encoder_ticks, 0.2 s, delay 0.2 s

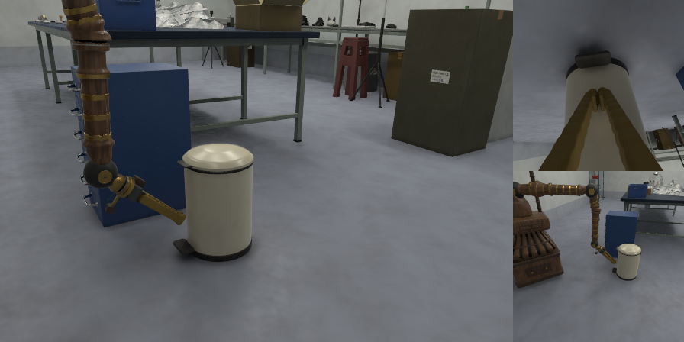R joints -62 87 96 14 -50 1, 518 809 161, 50 54 -68, -73 68 0, 0. Camera 1044 -331 809, -20 91 -36, 98 22 2
1343,3035,3143,2206,1474,2061,0

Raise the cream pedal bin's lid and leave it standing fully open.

1333,2992,3224,2220,1308,2069,0
